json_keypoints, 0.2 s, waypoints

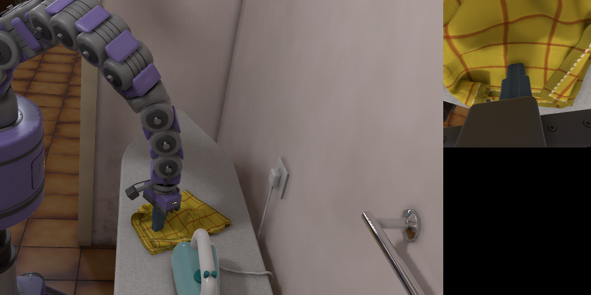R 494 -183 895, -1 1 -100, 60 -80 -1, 0. Base. Camera 387 -1196 1742, 20 85 -49, 98 -14 16
{"arm": {"points": [495.3, -184.0, 1014.7, 488.1, -175.1, 894.8, 500.1, -191.1, 894.6]}, "base": [0.0, 0.0, 0.000]}

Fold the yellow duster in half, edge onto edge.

{"arm": {"points": [486.5, -186.5, 1014.2, 479.2, -177.2, 894.4, 491.4, -193.6, 894.1]}, "base": [0.1, 0.1, 0.000]}
